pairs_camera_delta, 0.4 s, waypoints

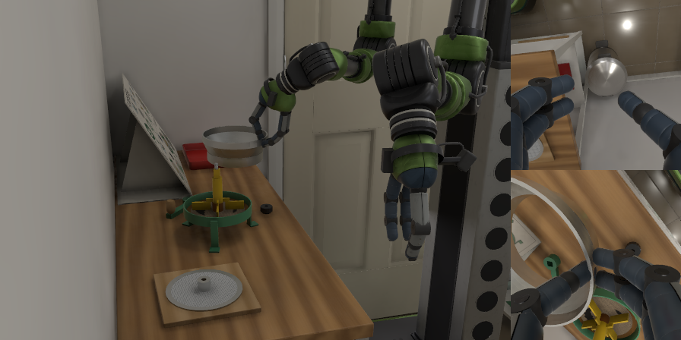R 24 -74 1390, -25 87 43, 88 39 -28, 0, tips 0 -8 143, 12 5 145, -12 5 145. L 211 97 794, 1 94 34, 3 34 -94, 39, tips 0 29 146, 12 -28 147, -12 -27 147. Base. Camera 569, -1 -94 -34

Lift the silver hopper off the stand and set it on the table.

R: position x=+4 y=+78 z=+46 rotation rx=+0.0 ry=+0.4 rz=+0.6 thumb thumb_x=+0 thumb_y=+36 thumb_z=-28 index index_x=+0 index_y=-28 index_z=-18 middle middle_x=+0 middle_y=-28 middle_z=-18 | L: position x=+0 y=+0 z=+0 rotation rx=+0.1 ry=+0.0 rz=-0.1 grip=+1 thumb thumb_x=+0 thumb_y=+0 thumb_z=+0 index index_x=+0 index_y=+0 index_z=+0 middle middle_x=+0 middle_y=+0 middle_z=+0 | base forward=+0 left=+0 turn_left=+0.0
